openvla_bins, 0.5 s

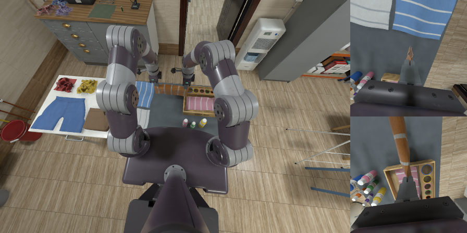R 75 -207 815, 1 36 93, 8 -93 36, 2. L -131 -228 821, 0 36 93, 9 -93 35, 2. Base. Camera 1713, 0 -36 -93

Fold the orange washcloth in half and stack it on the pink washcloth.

172 154 118 128 128 128 0 172 152 119 128 128 128 3 128 128 128
